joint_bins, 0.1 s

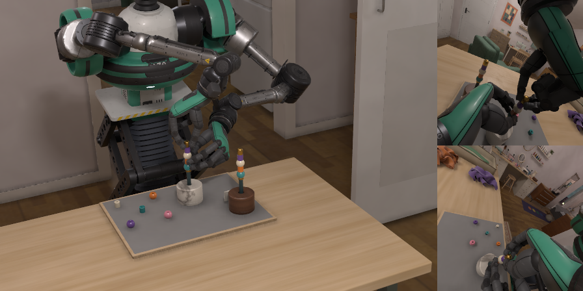R joints 119 0 -120 55 116 -115 166, 535 -77 166, 0 0 -100, -52 -86 0, 4, tips 15 36 124, 23 56 125, 6 55 125, -10 43 56, -22 42 51. L joints 53 36 -62 112 18 -37 115, 536 -71 114, 15 -89 -42, -99 -17 1, 8, tips 14 -34 124, 24 -56 125, 6 -58 125, -10 -43 56, -22 -42 51. Torso joints 219. Base. Camera 2057 -626 884, -84 35 -41, 40 91 -4

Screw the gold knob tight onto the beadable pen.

129 129 128 131 126 129 125 0 127 123 130 129 131 129 128 131 129 128 128 128 128 128 128 128 128 128 128 128 128 128 0 128 128 128 128 128 128 128 128 128 128 128 128 128 128 128 128 128 128 128
